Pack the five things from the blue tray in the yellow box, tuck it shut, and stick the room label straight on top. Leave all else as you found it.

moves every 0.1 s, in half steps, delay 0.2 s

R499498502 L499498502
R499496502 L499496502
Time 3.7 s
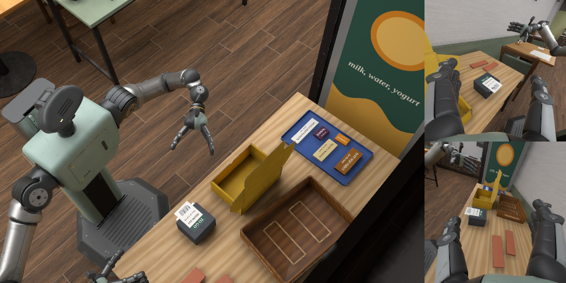C559 R416834335576515563563463432126t500425645i523574647m500574647r477574647e302860322 L464838447489516402401491510126t500576645i523426647m500426647r477426647e428873558

R497488501e500488500 L497488501e500488500
R497476501e500476500 L497476501e500476500
R496466502e500466500 L498466503e500466500
R498458503e501460498 L498458503e502460501
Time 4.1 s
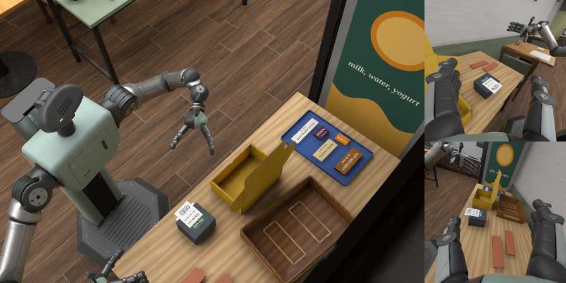C559 R416832335576515563563463432126t500425645i523574647m500574647r477574647e302859322 L464836447489516402401491510126t500576645i523426647m500426647r477426647e429872558

R499448502e504456498 L499450502e507454500
R499450502e504456498 L497452501e507456500
R499456502e503460499 L497456501e503458499
R497460501e502460501 L499458502e500460500
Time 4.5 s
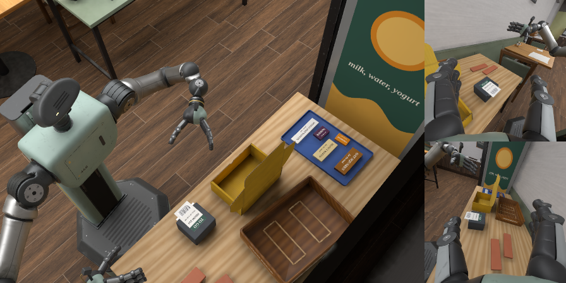C559 R416822335576515563563463432126t500425645i523574647m500574647r477574647e302850322 L464827447489517402401491510126t500576645i523426647m500426647r477426647e429864558

R497454501e501456498 L499454502e503456499
R499458502e501458498 L499458502e500458500
R499460502e502460501 L497460501e500458500
R497458501e500458500 L497458501e500458500
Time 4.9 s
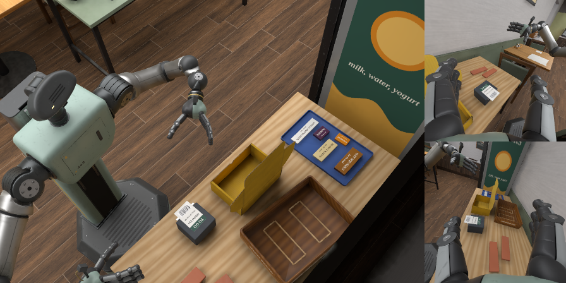C559 R416813335576515563563463432126t500425645i523574647m500574647r477574647e302841322 L464817447489517402401491510126t500576645i523426647m500426647r477426647e429854558

R496456502e501458498 L499456502e502458501
R498458503e501460498 L499458502e500460500
R499458502e503460499 L499460502e500460500
R499458502e502460501 L497460501e500458500
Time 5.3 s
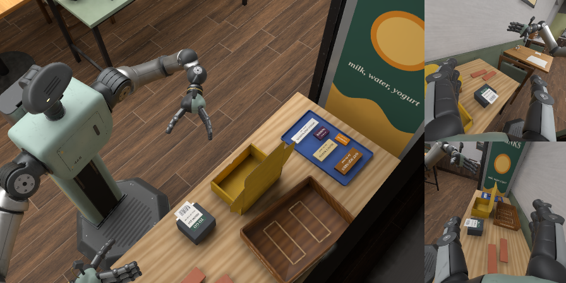C559 R415804335576515563564463432126t500425645i523574647m500574647r477574647e302832322 L464808447489517402401491510126t500576645i523426647m500426647r477426647e429845558

R497456501e500458500 L496456502e500456500
R497456501e500456500 L498456503e500456500
R497456501e500458500 L499458502e500458500
R498458503e500458500 L499458502e500458500
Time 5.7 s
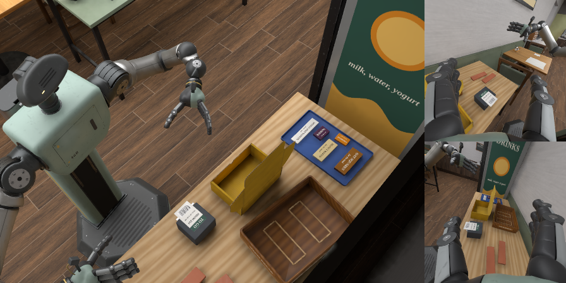C559 R416795335576515563563463432126t500425645i523574647m500574647r477574647e302823322 L464799447489517402401491510126t500576645i523426647m500426647r477426647e429836558

R498460503e500458500 L497458501e500458500
R499464502e499460502 L497464501e497460501
R497472501e499466502 L497472501e494466501
R497484501e499480502 L498484503e497480501
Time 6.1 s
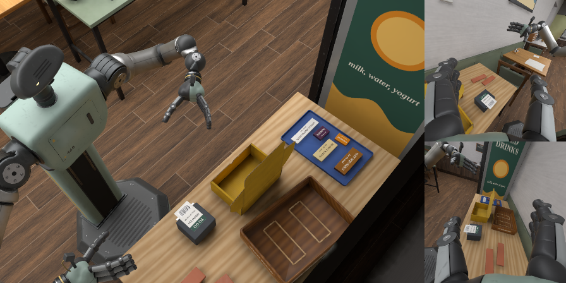C559 R416786335576515563564463432126t500425645i523574647m500574647r477574647e302814322 L464790447489517402401491510126t500576645i523426647m500426647r477426647e429827558

hold
hold
R499496502
hold
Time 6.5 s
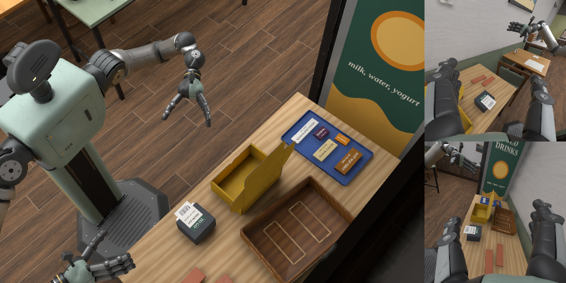C559 R416784335576515563563463432126t500425645i523574647m500574647r477574647e301809322 L464788447489517402401491510126t500576645i523426647m500426647r477426647e428823558

hold
hold
L498498499499500497500
L499500494502502494500
L497502491501504491500
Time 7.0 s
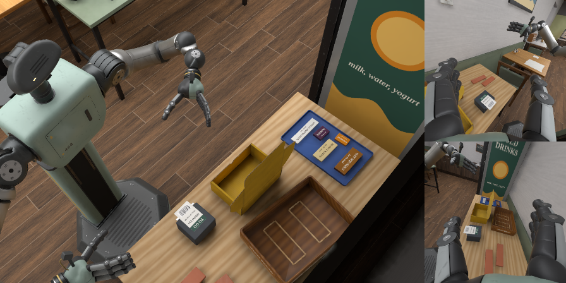C559 R416783335576515563563463432126t500425645i523574647m500574647r477574647e302809322 L464788447489517402401491510126t500576645i523426647m500426647r477426647e428823558

L497506486502506487500e513498494
L497508483502506479500e519496489
L497510479502508475500e523490491
L497514476504510472500e526486493
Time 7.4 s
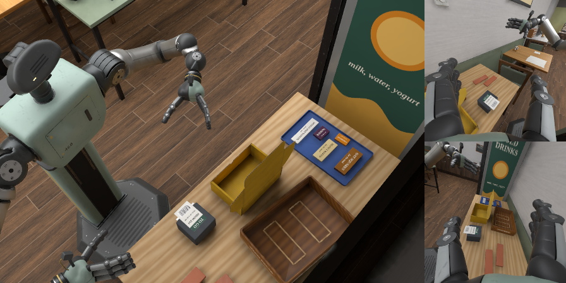C559 R416783335576515563563463432126t500425645i523574647m500574647r477574647e302809322 L464789444487519403401500513126t500576645i523426647m500426647r477426647e430822558

L496518473505512467500e532482492
L496522473506512463500e533480491
L497524472506514458500e533478491
L497528472508516455500e535472490
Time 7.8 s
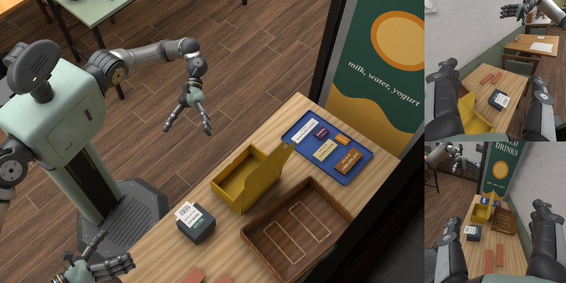C559 R416783335576515563563463432126t500425645i523574647m500574647r477574647e302809322 L463793438484525405405522522126t500576645i523426647m500426647r477426647e436819556

L499534473509518453500e535468490
L499538476510520449500e534466492
L503542481510522445500e533462493
L506546487513524444500e531462494
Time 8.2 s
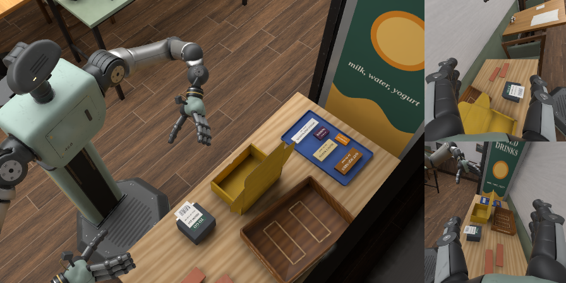C559 R416783335576515563563463432126t500425645i523574647m500574647r477574647e302809322 L463801432482537409421551536126t500576645i523426647m500426647r477426647e443813554

L510550492514526442500
L514554500515528441500
L521558509518530437500e522454500
L526558519519530438500e518450502
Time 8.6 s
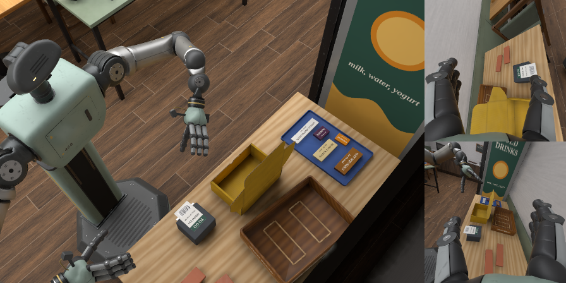C559 R416783335576515563563463432126t500425645i523574647m500574647r477574647e301809322 L465812429485553417458573554126t500576645i523426647m500426647r477426647e450805552

L531558530523532441500e514450504
L536560540525534440500e511450505
L541558551527536441500e506458506
L544556560529536445500e502458508
